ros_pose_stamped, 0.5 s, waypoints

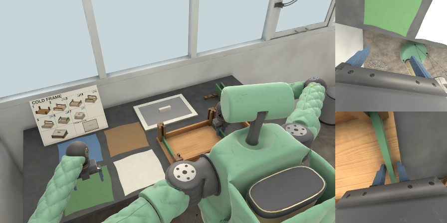R 600 -273 32, 0 0 -100, 0 -100 0, 30. L 396 569 233, 0 0 -100, 0 -100 0, 110. Base. Camera -419 497 1235, 72 -29 -63, -39 -92 -3
right_pose: {position: {x: 0.5999, y: -0.2731, z: 0.0320}, orientation: {x: 1.000, y: 0.001, z: -0.002, w: 0.002}}
right_gripper: {position: 0.0305}
left_pose: {position: {x: 0.3957, y: 0.5694, z: 0.2325}, orientation: {x: 1.000, y: -0.002, z: -0.002, w: 0.002}}
left_gripper: {position: 0.1100}
base: {forward: 0.0000, left: 0.0000, turn_left: 0.000}

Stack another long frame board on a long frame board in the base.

right_pose: {position: {x: 0.6005, y: -0.2857, z: 0.1045}, orientation: {x: 1.000, y: 0.001, z: -0.001, w: 0.001}}
left_pose: {position: {x: 0.3952, y: 0.5695, z: 0.2326}, orientation: {x: 1.000, y: -0.002, z: -0.002, w: 0.002}}
